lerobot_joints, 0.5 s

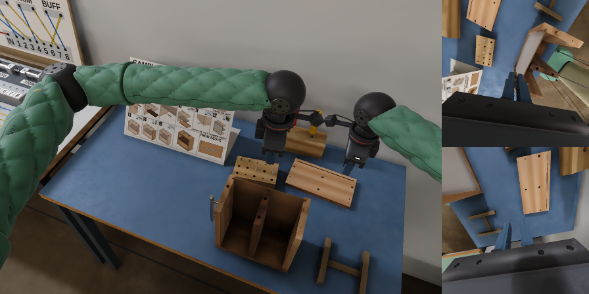R joints 86 49 -92 102 86 -86 144, 792 -249 231, 0 -1 -100, 100 -1 0, 18. L joints 84 25 -80 109 86 -98 3, 683 -55 311, 1 0 -100, -99 -17 -1, 6. Torso joints 756. Base. Camera 180 -124 931, 60 24 -76, 38 -93 0
{"right_j1.pos": 86.4, "right_j2.pos": 48.7, "right_j3.pos": -91.5, "right_j4.pos": 102.2, "right_j5.pos": 86.0, "right_j6.pos": -86.4, "right_j7.pos": 144.1, "right_grip.pos": 17, "left_j1.pos": 83.6, "left_j2.pos": 24.6, "left_j3.pos": -80.4, "left_j4.pos": 108.9, "left_j5.pos": 85.6, "left_j6.pos": -98.1, "left_j7.pos": 3.2, "left_grip.pos": 6, "t1.pos": 756.5, "forward.pos": 0.0, "left.pos": 0.0, "turn_left.pos": 0.0}

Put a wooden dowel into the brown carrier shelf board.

{"right_j1.pos": 86.5, "right_j2.pos": 48.6, "right_j3.pos": -91.5, "right_j4.pos": 102.1, "right_j5.pos": 86.0, "right_j6.pos": -86.6, "right_j7.pos": 144.1, "right_grip.pos": 16, "left_j1.pos": 81.4, "left_j2.pos": 24.2, "left_j3.pos": -82.8, "left_j4.pos": 115.8, "left_j5.pos": 84.0, "left_j6.pos": -96.4, "left_j7.pos": 2.3, "left_grip.pos": 0, "t1.pos": 754.8, "forward.pos": 0.0, "left.pos": 0.0, "turn_left.pos": 0.0}
